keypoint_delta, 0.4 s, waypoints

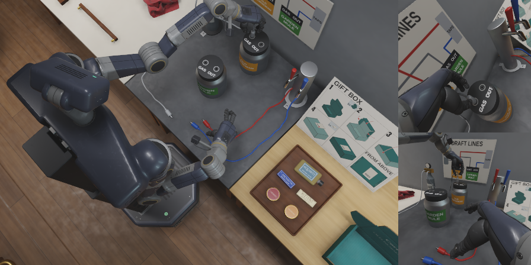R -37 1365 441, -25 79 56, 70 -26 67, 96, tips 15 -12 123, 23 106 124, 6 106 125, -10 40 67, -21 39 60. L 109 1284 803, 13 99 4, -98 13 -13, 26, tips 15 -27 124, 24 -67 126, 6 -67 125, -10 -40 66, -22 -39 60. Base. Camera 1556, -8 96 28, 100 8 0

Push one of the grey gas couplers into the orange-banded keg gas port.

R500500500500500500500500500t500500500i500500500m500500500r501500500l500500500 L501518512498499493498500495t500501501i500500500m500500500r500500500l500500500 B500500500
